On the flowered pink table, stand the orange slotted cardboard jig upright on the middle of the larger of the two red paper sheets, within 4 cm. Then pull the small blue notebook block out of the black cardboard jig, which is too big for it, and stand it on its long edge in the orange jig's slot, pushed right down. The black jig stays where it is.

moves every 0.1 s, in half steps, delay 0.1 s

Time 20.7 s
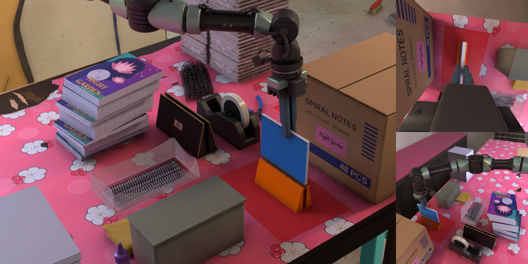C532 R544690543506599492419500441006e467622568

R500518500
R500522500
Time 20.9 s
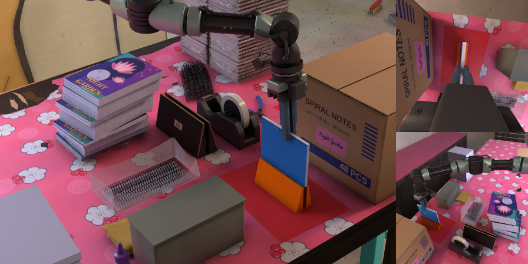C532 R544692543506599492419500441006e467623568

R500530500
R500538500
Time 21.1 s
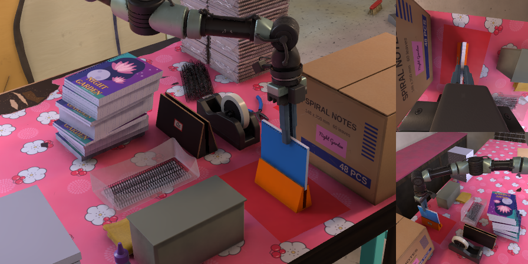C532 R544695543506599492419500441006e468624569

R500544500
R500546500
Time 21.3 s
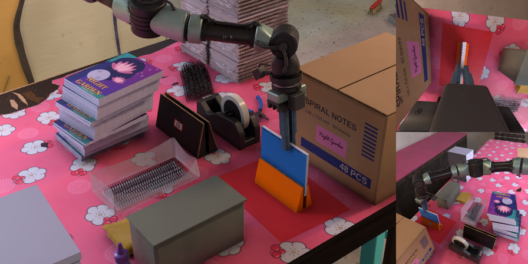C532 R544699543506599492419500441006e468626569

R500536500
R500526500
